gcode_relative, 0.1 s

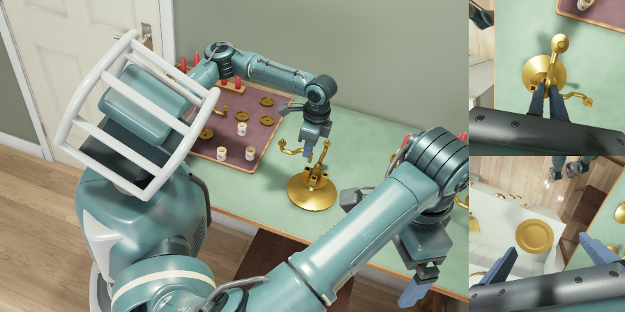R 372 -305 473, 0 0 -100, 0 100 0, 110. L 476 227 157, 0 0 -100, 56 83 0, 11. Base. Camera 58 -603 1040, 17 68 -71, 98 -20 4

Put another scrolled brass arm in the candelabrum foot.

T2 G91 G1 X0.1 Y-0.2 Z-6.8 A0.2 B0.1 C0.0 S0.0
